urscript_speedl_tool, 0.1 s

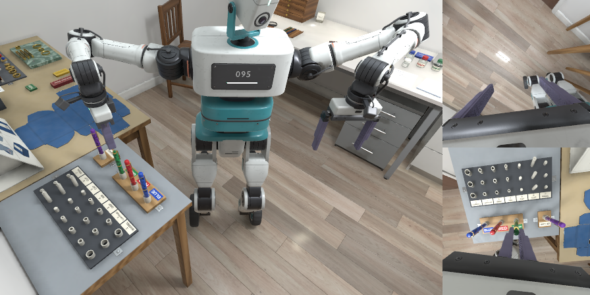R -344 635 638, 0 100 -1, -54 0 84, 15. L 388 590 610, 0 100 0, -100 0 -5, 128. Base. Camera 831, 3 71 70, 100 -4 0

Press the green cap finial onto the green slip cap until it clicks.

speedl(in_tool([-0.007, -0.002, 0.047, 0.00, 0.00, 0.00]), a=5) # right
rq_move(255) # right
speedl(in_tool([0.000, 0.000, 0.000, 0.00, 0.00, 0.00]), a=5) # left
rq_move(0) # left
set_base([0.000, 0.000, 0.00])
